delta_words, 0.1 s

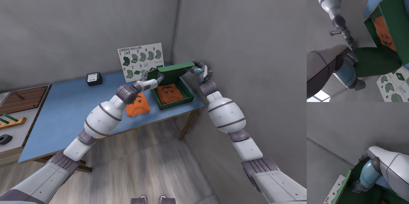R 272 406 695, -67 1 74, 74 1 67, 81, tips 21 8 153, 30 108 155, 6 109 155. L -11 418 592, 7 0 100, -100 0 7, 81, tips 21 -8 153, 30 -109 155, 6 -109 154. Base. Head 0 50. Camera 1457, 0 77 64, 100 0 0

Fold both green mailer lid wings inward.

R left 2 up 1 near 1 open 1t500500500i500500500m500500500 L right 0 tipaway 0 close 1t500500500i500500500m500500500
